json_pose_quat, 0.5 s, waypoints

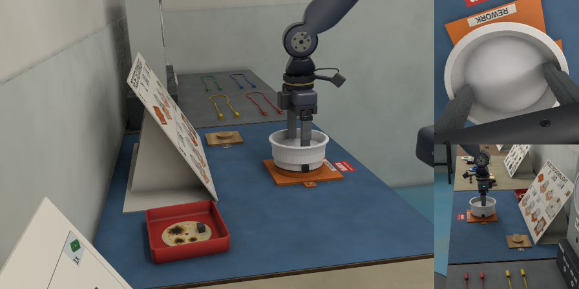R 408 -209 899, 0 0 -100, 32 95 0, 88. Base. Camera 961 538 1225, -40 -85 -34, -90 44 -5
{"arm": {"position": [0.408, -0.209, 0.899], "rotation": [0.001, 0.161, 0.987, 0.001], "gripper": 0.088}, "base": [0.000, 0.000, 0.000]}

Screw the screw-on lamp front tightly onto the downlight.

{"arm": {"position": [0.409, -0.209, 0.896], "rotation": [0.001, 0.163, 0.987, 0.001], "gripper": 0.078}}
